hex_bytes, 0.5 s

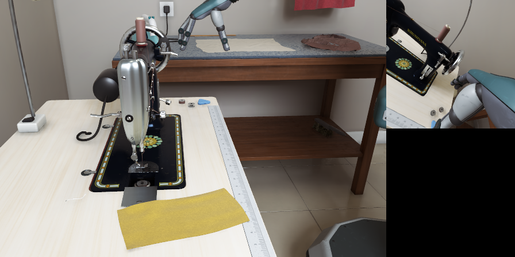R 31 168 919, 0 100 0, -100 0 9, 96, tips 15 -12 123, 21 106 124, 4 106 125. Camera 359, 0 41 91, 100 0 0

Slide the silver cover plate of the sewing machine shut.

C836049B482081C617000800800800800800800800800800
